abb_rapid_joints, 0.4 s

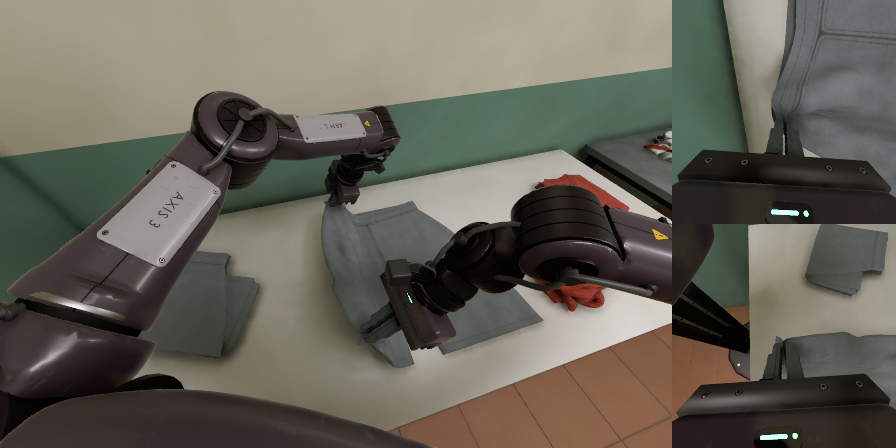R joints 92 47 -88 133 -59 22 64, 280 -2 222, -29 52 -81, 87 49 0, 6. L joints 100 1 -127 48 -77 12 78, 648 160 131, 14 34 -93, -83 -47 -30, 3. Torso joints 736. Base. Head 14 49. Camera 133 18 644, 64 16 -75, 25 -97 0
T_ROB_R: MoveAbsJ [92.3,47.1,-87.9,133.2,-59.4,21.6,64.2], vmax, fine, tool0;
T_ROB_R: g_MoveTo 6.1;
T_ROB_L: MoveAbsJ [99.6,0.6,-127.1,48.2,-77.3,11.9,78.4], vmax, fine, tool0;
T_ROB_L: g_MoveTo 3.0;
Set_torso [736.3];
Set_base [0.0,0.0,0.0];
Set_head [14.3,48.7];

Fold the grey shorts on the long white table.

T_ROB_R: MoveAbsJ [90.2,59.1,-85.4,130.6,-56.4,35.1,55.2], vmax, fine, tool0;
T_ROB_R: g_MoveTo 6.5;
T_ROB_L: MoveAbsJ [98.2,-9.4,-130.9,34.0,-81.8,16.3,74.3], vmax, fine, tool0;
T_ROB_L: g_MoveTo 1.1;
